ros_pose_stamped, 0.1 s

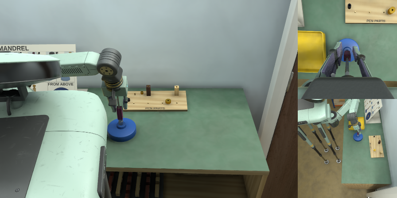R 513 -198 127, 31 -4 -95, -11 -99 0, 30. Base. Camera -387 -277 830, 80 -3 -61, -7 -100 -4
pose: {position: {x: 0.5126, y: -0.1981, z: 0.1267}, orientation: {x: 0.986, y: -0.054, z: 0.159, w: 0.009}}
gripper: {position: 0.0305}
base: {forward: 0.0000, left: 0.0000, turn_left: 0.000}

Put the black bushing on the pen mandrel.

pose: {position: {x: 0.5595, y: -0.2047, z: 0.1366}, orientation: {x: 0.990, y: -0.051, z: 0.130, w: 0.006}}
base: {forward: -0.0001, left: -0.0001, turn_left: 0.000}
